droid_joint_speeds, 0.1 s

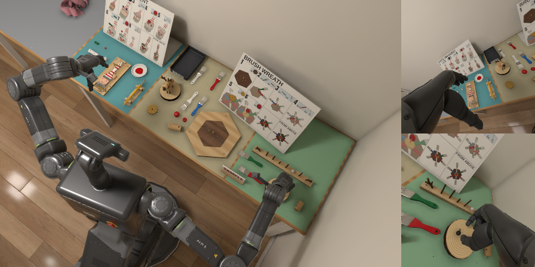R joints 98 112 -87 104 80 -56 18, 351 -622 70, 0 0 -100, 92 -38 0, 13, tips 14 27 124, 15 67 125, 6 44 74, -10 40 66, -21 39 60. L joints 127 46 -59 108 -89 115 -120, 416 200 372, 0 0 -100, -100 0 0, 96, tips 15 12 123, 21 -106 124, 4 -106 125, -13 -107 122, -28 -104 102. Torso joints 182. Base. Camera -53 -426 1419, 35 14 -93, 37 -93 0

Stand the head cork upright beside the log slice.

[0.02, 0.00, 0.16, 0.01, 0.02, -0.18, 0.04, 0.84, 0.004, -0.029, 0.000, 0.001, 0.027, 0.000, 0.000, 0.000, 0.000, 0.000, 0.000, 0.000, 0.000, 0.000, 0.000, 0.00, 0.00, 0.00, 0.00, 0.00, 0.00, 0.00, 0.00, 0.000, 0.000, 0.000, 0.000, 0.000, 0.000, 0.000, 0.000, 0.000, 0.000, 0.000, 0.000, 0.000, 0.000, 0.000, 0.000, 0.000, 0.000, 0.00]
